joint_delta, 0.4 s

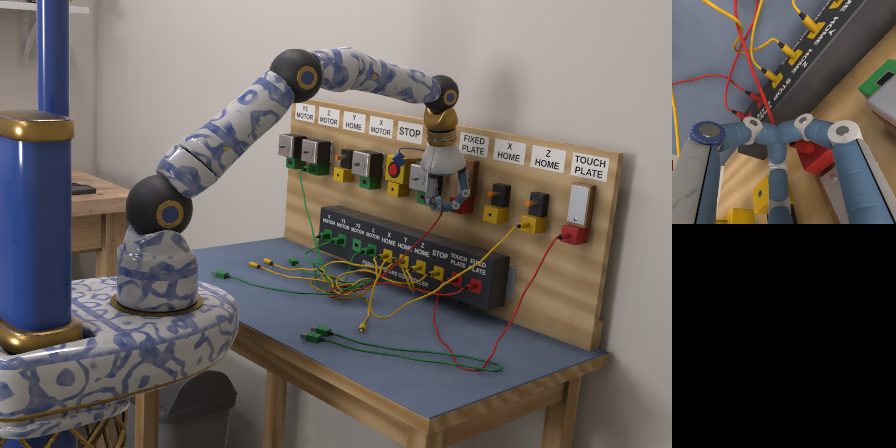R joints 11 41 -1 60 7 66 -23, 680 -106 221, 25 4 -97, 96 15 25, 1, tips 0 -11 132, 7 -3 133, -6 -4 133. Torso joints 577. Base. Camera -689 -1252 582, 66 71 -23, 74 -67 7

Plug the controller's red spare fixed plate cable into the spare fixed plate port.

R496537500434499527507531t500524478i468489460m533489459 B500500500
